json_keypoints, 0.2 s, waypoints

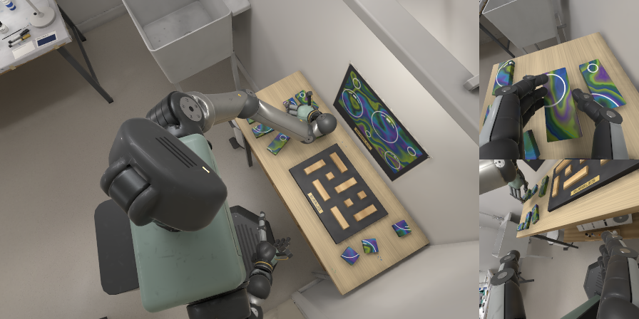R 240 -18 104, 44 72 -53, 33 -68 -65, 126, tips 0 -75 145, 23 74 147, 0 74 147, -23 74 147. L 495 453 71, -18 75 -64, 96 -1 -28, 39, tips 0 30 145, 23 -26 146, 0 -26 146, -23 -30 147. Base. Camera 184 -127 1221, 1 34 -94, 96 -27 -9
{"right": {"points": [186.8, -104.7, 167.4, 216.0, 31.8, 151.5, 263.8, -67.7, 55.9], "thumb": [0.0, -75.3, 145.1], "index": [23.0, 73.6, 146.7], "middle": [0.0, 73.6, 146.7], "ring": [-23.0, 73.6, 146.7]}, "left": {"points": [516.2, 363.3, 148.2, 523.0, 452.7, 63.1, 466.4, 453.1, 79.3], "thumb": [0.0, 30.2, 145.5], "index": [23.0, -25.6, 146.1], "middle": [0.0, -26.3, 146.5], "ring": [-23.0, -30.0, 147.0]}, "base": [0.0, 0.0, 0.000]}

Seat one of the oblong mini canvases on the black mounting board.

{"right": {"points": [186.6, -104.5, 167.5, 215.8, 32.0, 151.5, 263.6, -67.7, 55.9]}, "left": {"points": [504.7, 340.9, 154.2, 522.3, 428.6, 69.3, 467.8, 436.2, 85.1], "thumb": [0.0, 28.6, 145.3], "index": [23.0, -25.1, 146.1], "middle": [0.0, -26.6, 146.4], "ring": [-23.0, -25.5, 146.1]}, "base": [0.1, 0.0, 0.000]}
